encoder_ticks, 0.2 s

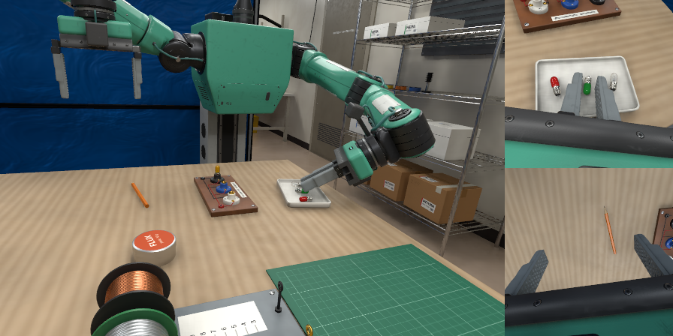R joints -21 119 19 106 115 -79 23, 505 -474 189, 0 0 -100, 0 100 0, 110. L joints 75 -1 -79 35 -52 87 -95, 673 -112 28, -48 -67 -56, -81 58 0, 17. Torso joints 588. Camera 1151 -478 241, -85 42 -30, 43 90 5
1810,3397,2259,3250,3352,1154,2310,110,2906,2042,1150,2450,1458,3038,969,17,588

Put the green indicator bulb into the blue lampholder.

1810,3397,2259,3250,3352,1154,2310,110,2901,2043,1150,2450,1457,3032,969,17,588
